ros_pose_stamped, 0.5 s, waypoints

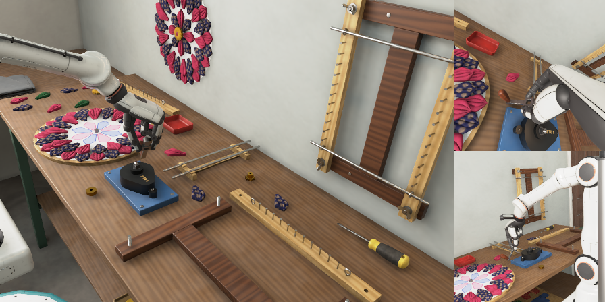R 578 -33 892, -2 1 -100, 95 -32 -2, 9, tips 21 45 176, 23 88 178, 10 64 89, -14 61 79, -31 59 72. Base. Camera 39 -1012 1524, 58 64 -50, 76 -64 5
pose: {position: {x: 0.5780, y: -0.0328, z: 0.8921}, orientation: {x: -0.812, y: -0.584, z: 0.005, w: 0.007}}
gripper: {position: 0.0095}
thumb: {thumb_x: 0.0211, thumb_y: 0.0450, thumb_z: 0.1764}
index: {index_x: 0.0227, index_y: 0.0879, index_z: 0.1779}
middle: {middle_x: 0.0095, middle_y: 0.0636, middle_z: 0.0889}
ring: {ring_x: -0.0145, ring_y: 0.0612, ring_z: 0.0792}
little: {little_x: -0.0312, little_y: 0.0594, little_z: 0.0720}
base: {forward: 0.0000, left: 0.0000, turn_left: 0.000}

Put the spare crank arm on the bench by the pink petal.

pose: {position: {x: 0.6141, y: -0.0035, z: 0.8523}, orientation: {x: -0.864, y: -0.503, z: 0.005, w: 0.007}}
gripper: {position: 0.0000}
thumb: {thumb_x: 0.0242, thumb_y: 0.0702, thumb_z: 0.1679}
index: {index_x: 0.0256, index_y: 0.0653, index_z: 0.1696}
middle: {middle_x: 0.0095, middle_y: 0.0638, middle_z: 0.0896}
ring: {ring_x: -0.0148, ring_y: 0.0617, ring_z: 0.0788}
little: {little_x: -0.0305, little_y: 0.0593, little_z: 0.0720}
